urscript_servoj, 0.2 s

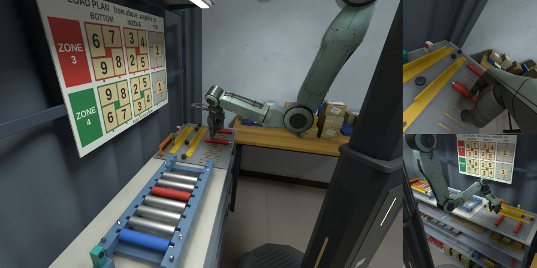R joints -40 6 97 -33 -95 73, 500 217 947, -5 4 -100, 78 -62 -6, 19, tips 19 29 149, 20 83 150, 8 52 89, -14 48 80. Torso joints 828. Base. Camera -343 676 1385, 83 -38 -41, -41 -91 2
servoj([-0.6972, 0.1044, 1.6966, -0.5754, -1.6545, 1.2809])
rq_move(212)
set_thumb([0.019, 0.029, 0.149])
set_index([0.020, 0.083, 0.150])
set_middle([0.008, 0.052, 0.089])
set_ring([-0.014, 0.048, 0.080])
set_torso([0.828])
set_base([0.000, 0.000, 0.0000])

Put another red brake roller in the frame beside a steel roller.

servoj([-0.6300, 0.0936, 1.6348, -0.6325, -1.5327, 1.2675])
rq_move(213)
set_thumb([0.019, 0.028, 0.149])
set_middle([0.008, 0.053, 0.089])
set_base([0.000, 0.000, -0.0001])
